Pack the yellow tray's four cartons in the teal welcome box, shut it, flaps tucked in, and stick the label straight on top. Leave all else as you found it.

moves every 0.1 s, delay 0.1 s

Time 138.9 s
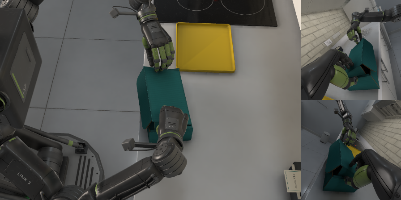C554 R512729396498590543515458589019t515524624i515571625m506543574r490540566l479539559e450733335 L506729450510590458462542582032t515477624i521430625m504430625r487429622l472427609e445663537

L497503500501501499500
L499499500
R501495500501500502500 L501494500499500502500i501501501
R503489500501501505500 L503488500498499504500i501500501
R506484501501502508500 L506484501496498507500i500499500e501499498
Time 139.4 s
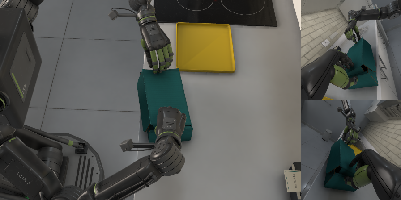C554 R512730396498591542514458590018t515524624i515569625m506543574r490540566l479539559e451732336 L506729450509591459462541583031t515477624i521431625m504430625r487429622l472427609e445663536

R508483502502503511500i500499500 L509484501495497510500e503503499
R511483502502503513500 L511484503495496512500e505503497
R512484502501503514500 L512484502495496512500e506502495
R513485502501504514500i500501500 L512486502494496512500e508505496
R513487502502505514500i500502500 L512489502494496513500e509508497
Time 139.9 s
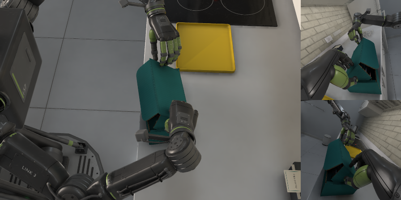C554 R517721396480587545529461587017t515524624i515568625m506543574r490540566l479539559e458723343 L511721451494587451449540577032t515477624i521430625m504430625r487429622l472427609e447664535

R513489502503505513500 L513490502494495512500e509510498
R511492502502505511500 L511492501495495510500e507509499
R505495502 L506495501497497506500
R500497500500501501500
hold
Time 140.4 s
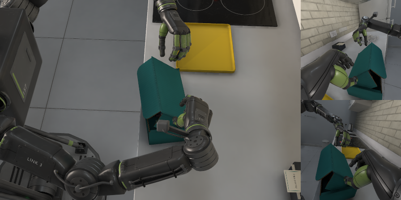C554 R523717398468580550542464584018t515524624i515570625m506543574r490540566l479539559e462717347 L516717451482580443438536570032t515477624i521430625m504430625r487429622l472427609e450667534

hold
R496493498499503499500t500492500i500508500 L499498503t500504500i500496500m500496500r500496500l501496500
R492487497499506499500t500490500i500510500 L498498507e498504506
R487482495498509498500 L497497509e497506508
R485479495497510498500 L497497508e497506507
